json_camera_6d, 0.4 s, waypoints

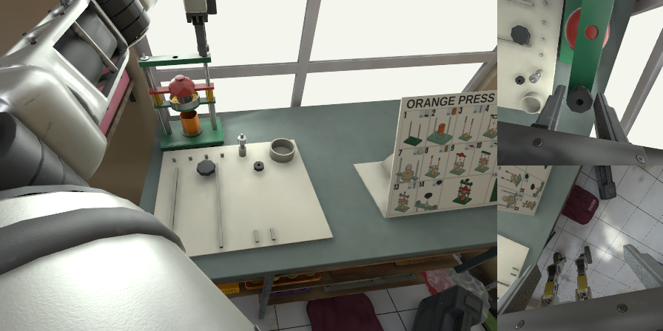R 466 -8 187, 0 67 75, 75 49 -44, 110. L -121 -315 614, 0 67 74, -11 -74 67, 39. Base. Head 41 48. Camera 540, 0 -67 -74
{"right": {"position": [0.466, -0.008, 0.187], "rotation": [0.661, -0.559, 0.501, 0.751, 0.493, -0.440], "gripper": 0.110}, "left": {"position": [-0.121, -0.315, 0.614], "rotation": [-0.994, 0.084, -0.077, -0.114, -0.737, 0.666], "gripper": 0.039}, "base": [0.000, 0.000, 0.000], "head": [0.722, 0.837]}

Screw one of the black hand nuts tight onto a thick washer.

{"right": {"position": [0.466, -0.008, 0.186], "rotation": [0.661, -0.559, 0.501, 0.751, 0.493, -0.440], "gripper": 0.110}, "left": {"position": [-0.120, -0.314, 0.614], "rotation": [-0.527, 0.630, -0.570, -0.850, -0.391, 0.353], "gripper": 0.039}, "base": [0.000, 0.000, -0.001], "head": [0.721, 0.837]}
